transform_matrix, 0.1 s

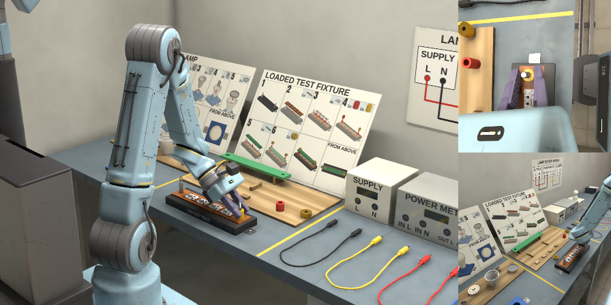R 382 -28 46, 12 -72 -68, -99 -17 0, 23. Camera -598 -945 736, 67 65 -37, 69 -72 -1
matrix: 0.118 -0.985 0.124 0.382 -0.670 -0.171 -0.723 -0.028 0.733 0.002 -0.680 0.046; gripper: 0.023

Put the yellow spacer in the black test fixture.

matrix: 0.119 -0.985 0.124 0.382 -0.671 -0.172 -0.721 -0.028 0.732 0.003 -0.681 0.046; gripper: 0.031
